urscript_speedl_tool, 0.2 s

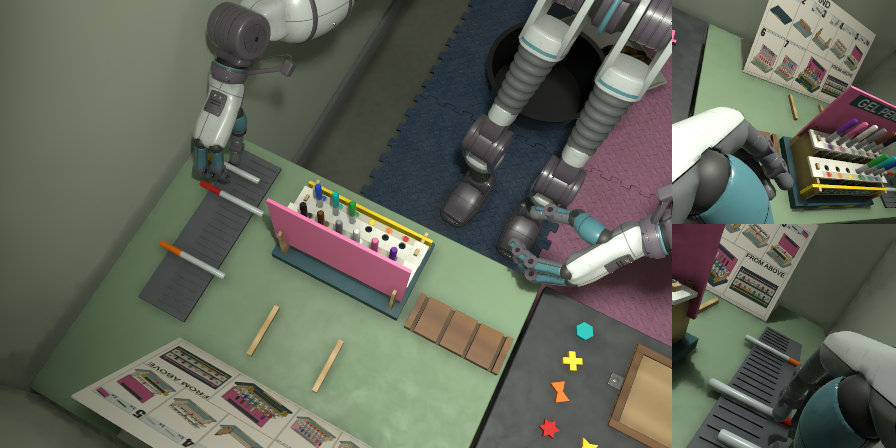R -216 1094 560, -1 98 -21, -49 -19 -85, 22, tips 21 37 154, 30 79 155, 5 79 154. L 308 983 378, -65 47 60, 51 -31 80, 40, tips 21 -28 153, 30 -88 155, 6 -88 154. Camera 1147, -1 93 37, 100 1 0

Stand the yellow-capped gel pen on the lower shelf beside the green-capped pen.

speedl(in_tool([-0.147, -0.020, 0.008, 0.46, -0.41, -0.07]), a=5) # right
rq_move(207) # right
set_thumb([0.000, 0.000, 0.000]) # right
set_index([0.000, 0.000, 0.000]) # right
set_middle([0.000, 0.000, 0.000]) # right
speedl(in_tool([0.000, 0.000, 0.000, 0.00, 0.00, 0.00]), a=5) # left
rq_move(169) # left
set_thumb([0.000, 0.000, 0.000]) # left
set_index([0.000, 0.000, 0.000]) # left
set_middle([0.000, 0.000, 0.000]) # left
